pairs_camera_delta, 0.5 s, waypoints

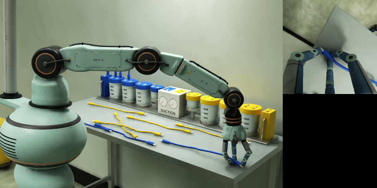R 362 259 1530, 8 98 20, -77 -7 64, 24, tips 0 -34 146, 12 6 147, -11 6 147. Base. Camera 676, 0 -96 -27

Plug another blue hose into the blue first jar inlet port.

position x=-4 y=-4 z=+1 rotation rx=-14.6 ry=+4.7 rz=-16.7 grip=+2 thumb thumb_x=+0 thumb_y=+0 thumb_z=+0 index index_x=-1 index_y=+2 index_z=+0 middle middle_x=-2 middle_y=+2 middle_z=+0 | base forward=+0 left=+0 turn_left=+0.0
